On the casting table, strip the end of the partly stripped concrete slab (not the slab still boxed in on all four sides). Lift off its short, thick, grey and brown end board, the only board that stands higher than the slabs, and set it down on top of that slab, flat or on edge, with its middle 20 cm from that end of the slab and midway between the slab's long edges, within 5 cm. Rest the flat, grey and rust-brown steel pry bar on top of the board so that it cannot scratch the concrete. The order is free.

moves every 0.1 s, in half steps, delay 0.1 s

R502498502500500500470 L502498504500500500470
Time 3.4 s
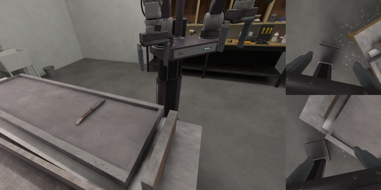C534 R509559393500600500406500465110e524456445 L597544398500600500406500465110e610465460

R502500496500502500500 L494504500498502500500
R503506484498504500500 L481510493496504500500
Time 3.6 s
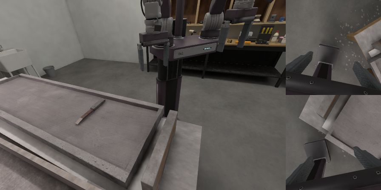C534 R509559393500600500406500466080e524456444 L596545398500600500406500465095e609465460

R503514464496508500500 L461524481492508501500
R506522441494514500500 L440536470488512501500
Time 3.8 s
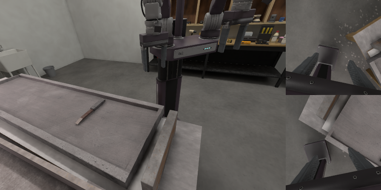C534 R510560389500600499405500468080e524457441 L592547397500600497405499468080e608466459

R507528423494522500500 L425548461484518501500
R506532411490526501500 L415552456480522501500
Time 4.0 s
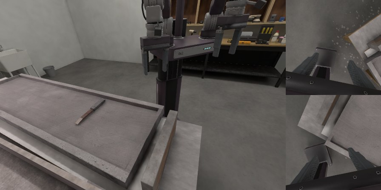C534 R510563382500600498403499475080e523460435 L585552393500600492404498474080e604468456

R505534405488530501500 L411554454476526502500
R507532407488532501500 L411552454474528502500
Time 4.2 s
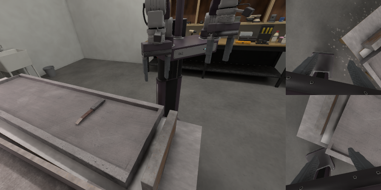C534 R510567371499600494401498486080e522464428 L575558387499599485402496483080e599471454

R508530409486532501500 L411550456472528504500
R506530411486532501500 L411550458472528504500
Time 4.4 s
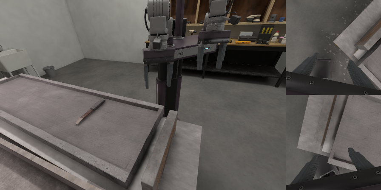C534 R511570364498600492400498495080e522466424 L568562383497598478401495491080e597473453

R506530413486534501500 L411550458472530504500
R506530411486534501500 L409550456472530502500
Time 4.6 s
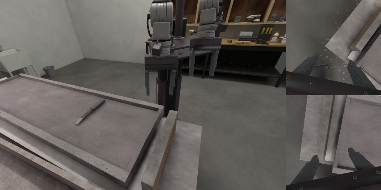C534 R512574352496599487401497510080e523474415 L556569378493594468400494504080e590479450

R506536409486532501500 L409552454472530502500
R504544412486532501500 L411554456472528504500
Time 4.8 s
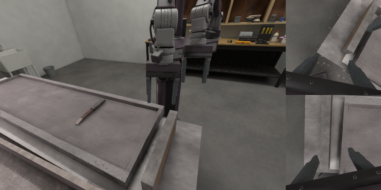C534 R512577345494599485402497519080e523477412 L549573374490592462401495513080e588482449

R502556420488530501500 L417560456472528504500
R501568432488526501500 L425568457474526504500
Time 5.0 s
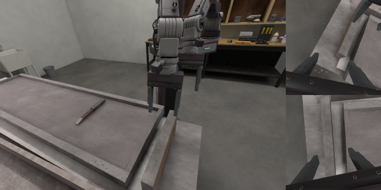C534 R512584334492598482406498533080e524489404 L538581368484587454403496525080e581492446

R500580450490518501500 L439580460476524504500
R498588466492510501500 L455590461478522502500
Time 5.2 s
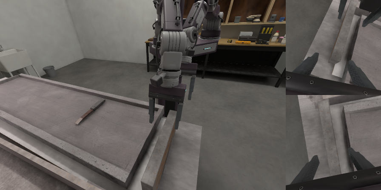C534 R512593328490597480408499540080e524498399 L531590363479583448406498534080e578502444

R497584480 L470590466484516501500
R497574488 L480584471490508503500
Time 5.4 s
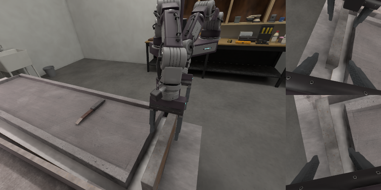C534 R512600326490597479409499541080e524503398 L528597360477581446408500539080e577507442

R498556496 L490566479494504502500
R500538500 L497546488
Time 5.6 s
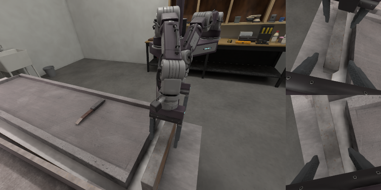C534 R511609324490597478409500541080e524512396 L526607356475579445409500541080e576523441

R500520502 L500524494
L502510500
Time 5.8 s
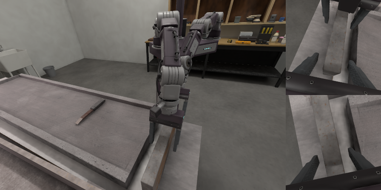C534 R511611324490597478409500541080e524514395 L525610356475579444409500541080e576526440

hold
hold
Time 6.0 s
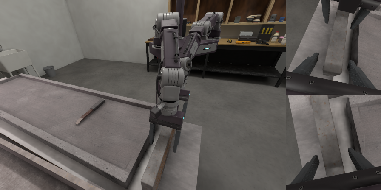C534 R511612324490597478409500541080e524515395 L525611355475579444409500541080e576529441

hold
R502498502
L502496504
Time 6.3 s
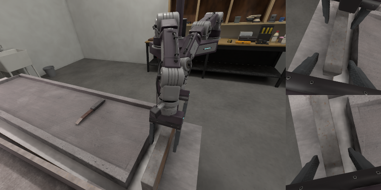C534 R511612324490597478409500541080e524515395 L525611355475579444409500541080e576529440

L502494506
hold
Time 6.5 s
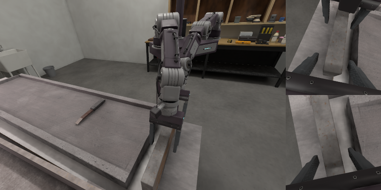C534 R511612324490597478409500541080e524515395 L526611355475579444409500541080e576529440

L502496506
hold
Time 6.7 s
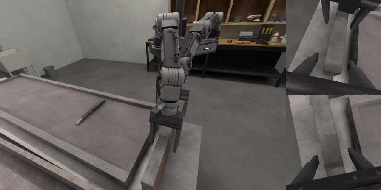C534 R511612324490597478409500541080e524515395 L526611355475579444409500541080e576528440

hold
R500498504500500500460 L502498504500500500460
R500498504500500500460 L502498504500500500460
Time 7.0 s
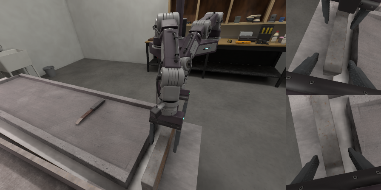C534 R511612324490597478409500541080e524515395 L526611355475579444409500541080e576528440

R500496504500500500460 L502498506500500500460
R502496504500500500460 L502496506500500500460
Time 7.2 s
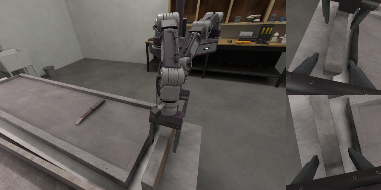C534 R511612324490597478409500541056e524515395 L526611355475579444409500541053e576528440

R502496504500500500460 L502496504500500500460
hold
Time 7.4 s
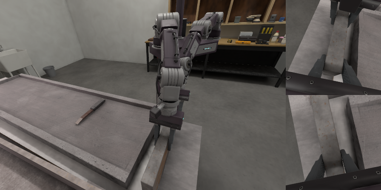C534 R511612324490597478409500541040e524515395 L526611355475579444409500541040e576528440

hold
hold
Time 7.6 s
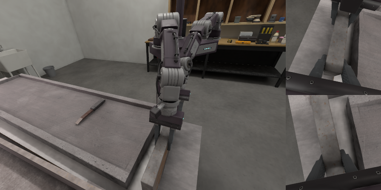C534 R511612324490597478409500541038e524515395 L526611355475579444409500541038e576528440

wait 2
R520498495 L520498497
R533498490 L535498489
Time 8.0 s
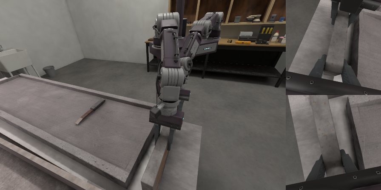C534 R511612324490597478409500541038e524515395 L526611355475579444409500541038e576528440

R535498487 L537498487
R535498487 L537498489
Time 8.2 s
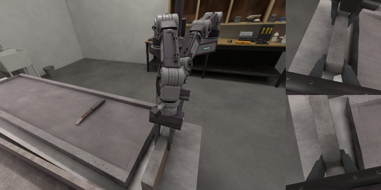C534 R511612324490597478409500542038e525517395 L526611355474579444409500542038e578526439

R535498487 L537498487
R537498487 L539498487
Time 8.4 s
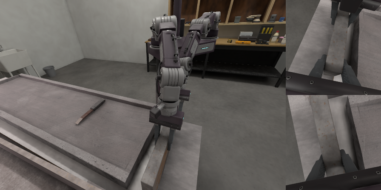C534 R511612324490597478409500542038e525517395 L526611355474579444409500541038e578526439

hold
hold
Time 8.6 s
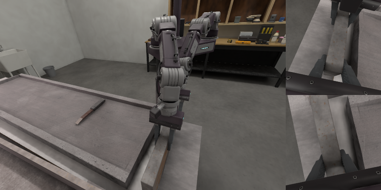C534 R511612324490597478409500542038e526518395 L526611355474579444409500542038e578525439

hold
hold
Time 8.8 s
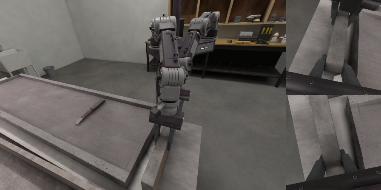C534 R513612323491597478409501541038e528519394 L528610355475579444409501541037e580524438

R512498497 L514498497
R482498507 L486498507
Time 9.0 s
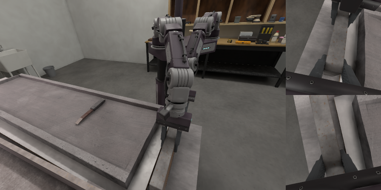C534 R520612321489597479409499541038e528518394 L534610352474579444409499540038e580525438

R471498512 L473498512
R473498512 L477498512500502500532
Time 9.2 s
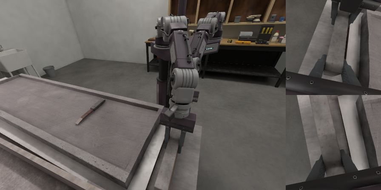C534 R520612321490597478409500541038e527518394 L534611352475579444409500541038e579526439

R492498507
R506498504 L510498503500500502500
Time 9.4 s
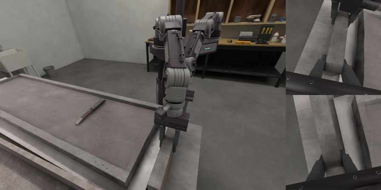C534 R514612322491597478409501541038e526517395 L529610354475579444409501541038e578527439

R512498501 L514498501
R512498501 L510496503
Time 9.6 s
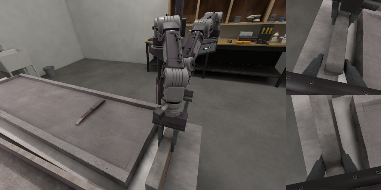C534 R515612322489597479409499541038e526518395 L530611353475579444409500541070e578526439

hold
hold
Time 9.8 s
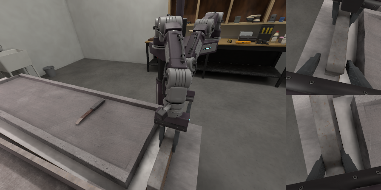C534 R515612322489597479409499541038e526518395 L531611353475579444409500541070e578526439

L500498504
hold
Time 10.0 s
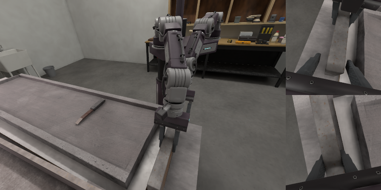C534 R515612322490597478409500541038e526518395 L530611353475579444409500541070e579526439

hold
hold
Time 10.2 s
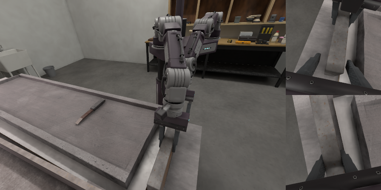C534 R515612322490597478409500541038e526518395 L530611353475579444409500541070e579526439

L505484512
R504498504 L510470523
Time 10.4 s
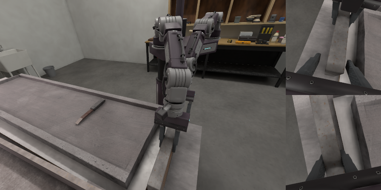C534 R515612322489597478409499541038e526518395 L531611353475579444409500541070e579524439

L519450541504504498500
L528434552508510495500
